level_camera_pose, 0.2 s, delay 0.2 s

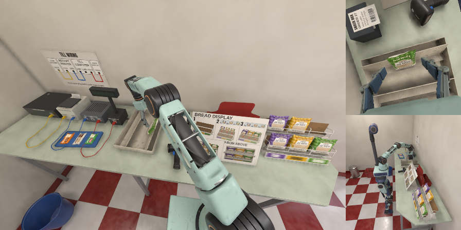R -159 586 560, 22 98 -4, -18 0 -98, 112. Base. Camera 726, 0 70 72, 100 0 0
R460647390522598496482500402112 B500500500

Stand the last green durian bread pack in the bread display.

R463652390522597496482500402112
